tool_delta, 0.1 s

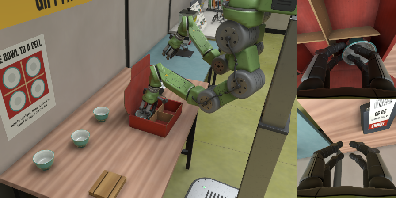R 139 611 1572, -36 89 29, -62 0 -79, 14, tips 19 -15 146, 18 15 146, -18 15 146, -18 -15 147. L 14 777 1168, -19 98 9, -53 -2 -85, 7, tips 18 13 145, 18 -10 145, -18 -12 145, -18 11 146. Base. Camera 830, 1 51 86, 100 -3 0

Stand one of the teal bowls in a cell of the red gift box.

R500500500500500500501t500500500i500500500m500500500r500500500 L497500486500500500501t500499500i500499500m500499500r500501500 B500500500
